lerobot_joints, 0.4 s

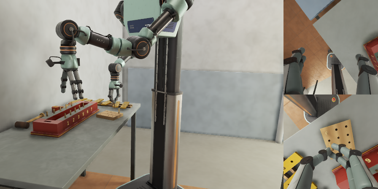R joints -58 22 119 17 -55 1, 106 -296 864, 7 6 -100, 98 16 8, 0, tips 0 -6 144, 12 9 146, -12 1 144. L joints 38 -10 67 -8 -105 94, 600 154 1055, 0 0 -100, 0 -100 0, 126, tips 0 75 145, 12 -74 147, -12 -74 147. Torso joints 916. Base. Camera 923 969 1222, -63 -75 -20, -77 64 2
{"right_j1.pos": -57.5, "right_j2.pos": 22.0, "right_j3.pos": 118.7, "right_j4.pos": 16.8, "right_j5.pos": -55.4, "right_j6.pos": 1.0, "right_grip.pos": 0, "right_thumb_x.pos": 0.0, "right_thumb_y.pos": -5.9, "right_thumb_z.pos": 144.2, "right_index_x.pos": 11.5, "right_index_y.pos": 9.4, "right_index_z.pos": 146.5, "right_middle_x.pos": -11.5, "right_middle_y.pos": 1.3, "right_middle_z.pos": 143.8, "left_j1.pos": 38.1, "left_j2.pos": -10.1, "left_j3.pos": 66.8, "left_j4.pos": -8.2, "left_j5.pos": -105.2, "left_j6.pos": 94.2, "left_grip.pos": 100, "left_thumb_x.pos": 0.0, "left_thumb_y.pos": 75.1, "left_thumb_z.pos": 145.4, "left_index_x.pos": 11.5, "left_index_y.pos": -74.1, "left_index_z.pos": 146.5, "left_middle_x.pos": -11.5, "left_middle_y.pos": -74.1, "left_middle_z.pos": 146.5, "t1.pos": 916.3, "forward.pos": 0.0, "left.pos": 0.0, "turn_left.pos": 0.0}

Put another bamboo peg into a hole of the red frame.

{"right_j1.pos": -60.5, "right_j2.pos": 45.3, "right_j3.pos": 127.8, "right_j4.pos": 24.7, "right_j5.pos": -56.5, "right_j6.pos": 22.7, "right_grip.pos": 0, "right_thumb_x.pos": 0.0, "right_thumb_y.pos": 7.0, "right_thumb_z.pos": 137.6, "right_index_x.pos": 11.5, "right_index_y.pos": -5.2, "right_index_z.pos": 139.5, "right_middle_x.pos": -11.5, "right_middle_y.pos": -4.4, "right_middle_z.pos": 141.3, "left_j1.pos": 38.3, "left_j2.pos": -10.1, "left_j3.pos": 66.4, "left_j4.pos": -8.2, "left_j5.pos": -105.1, "left_j6.pos": 94.2, "left_grip.pos": 100, "left_thumb_x.pos": 0.0, "left_thumb_y.pos": 75.2, "left_thumb_z.pos": 145.4, "left_index_x.pos": 11.5, "left_index_y.pos": -74.1, "left_index_z.pos": 146.5, "left_middle_x.pos": -11.5, "left_middle_y.pos": -74.1, "left_middle_z.pos": 146.5, "t1.pos": 916.3, "forward.pos": 0.2, "left.pos": 0.0, "turn_left.pos": 0.0}
